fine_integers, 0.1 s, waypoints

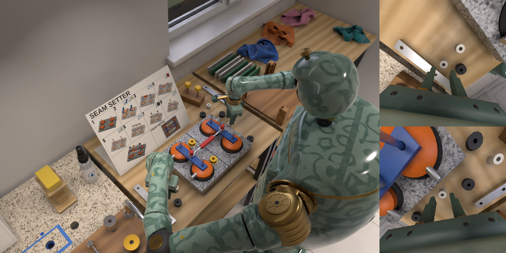R 391 -307 58, 1 0 -100, 70 -71 0, 34. L 450 173 62, -1 0 -100, -96 -28 1, 34. Base. Camera 114 613 1123, 30 -57 -77, -87 -49 2
39101,-30732,5793,29035,11970,82,3371,45044,17293,6245,25052,-18846,-147,3373,0,0,0

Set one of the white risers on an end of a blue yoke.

39115,-30673,3763,29136,11755,29,3372,45060,17262,6227,25025,-18986,-68,3373,6,23,-10
